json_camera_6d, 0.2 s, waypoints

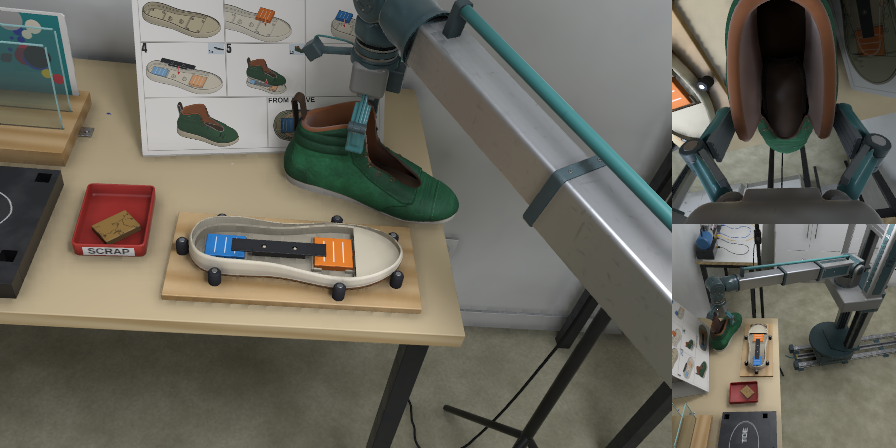R 40 -146 1012, -12 71 70, 25 -66 71, 96. Camera 1509, 12 -71 -69
{"arm": {"position": [0.040, -0.146, 1.012], "rotation": [-0.961, -0.259, 0.099, 0.250, -0.659, 0.709], "gripper": 0.096}}

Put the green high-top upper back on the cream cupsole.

{"arm": {"position": [0.040, -0.143, 1.015], "rotation": [-0.961, -0.259, 0.098, 0.250, -0.660, 0.709], "gripper": 0.096}}
